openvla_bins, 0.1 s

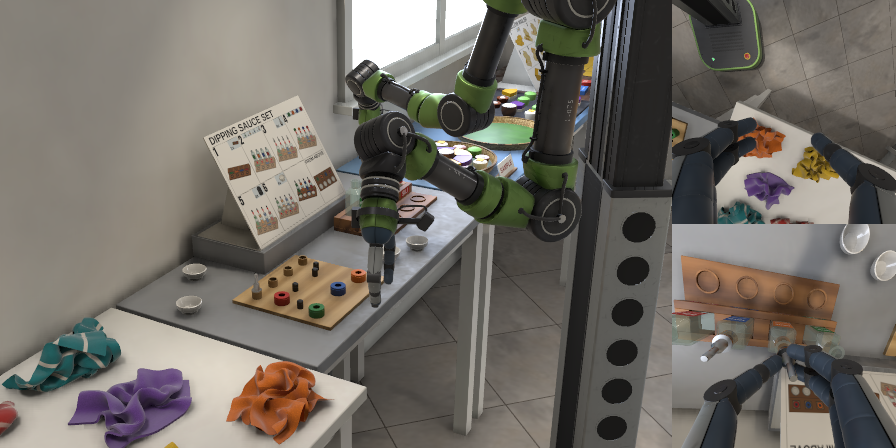R 90 -182 2386, -1 95 31, -27 30 -91, 4, tips 0 -10 145, 12 12 147, -12 10 146. L 68 99 1406, 2 92 40, -17 40 -90, 59, tips 0 38 145, 12 -38 146, -12 -38 146. Base. Camera 968, -1 -92 -40

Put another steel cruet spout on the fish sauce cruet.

128 130 129 128 128 128 0 128 128 128 128 128 128 128 128 128 128 128 128 128 128 128 120 128 128 128 128 128 128 128 128 128 128 128 128
